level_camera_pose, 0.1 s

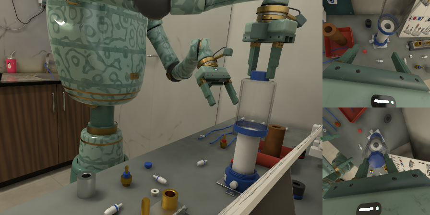R 254 27 575, -1 100 0, 49 0 -87, 44. L 210 131 707, 35 74 -57, -85 0 -53, 95. Base. Camera 1144, 2 23 97, 100 -8 0
R564507394499600500549500413044 L553533427535574443415500447095 B500500500

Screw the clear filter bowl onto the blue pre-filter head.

R563517394499600500548500412035 L552531432535573442415500447095
